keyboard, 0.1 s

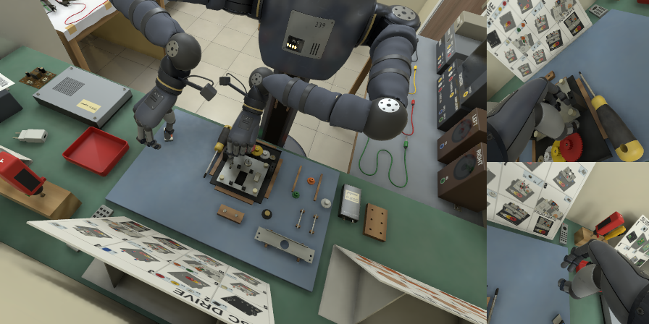R -151 545 402, 1 100 0, -71 1 -71, 20, tips 15 30 124, 24 64 125, 6 65 125, -10 40 66, -21 39 60. L 43 658 459, -2 100 -5, 37 5 93, 20, tips 15 -23 124, 15 -71 126, 7 -44 71, -10 -41 63, -22 -40 57. Camera 708, 9 84 54, 99 -10 0

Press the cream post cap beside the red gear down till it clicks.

-
